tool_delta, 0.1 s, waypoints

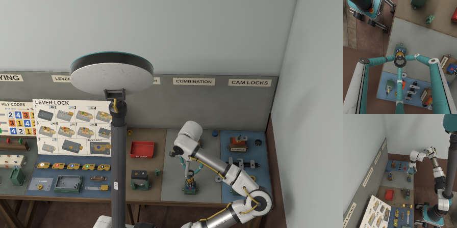R 38 1519 998, 0 100 0, 30 0 96, 32, tips 0 -22 199, 20 12 199, -20 11 199. Base. Camera 1668, -2 74 67, 100 3 0

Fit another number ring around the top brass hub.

R500500525500500500485t500507498i491494497m507496498 B500499500
